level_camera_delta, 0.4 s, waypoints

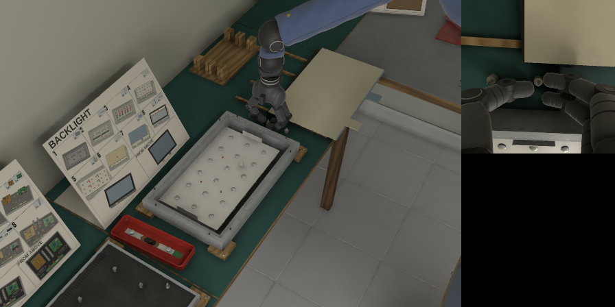R 123 1296 1330, 1 100 0, 84 0 -54, 11, tips 0 -17 158, 15 16 160, -15 17 160. Base. Camera 1304, 0 74 68, 100 0 0

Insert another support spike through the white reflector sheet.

R500500500500500500489t500505500i500492500m500492500 B500500500
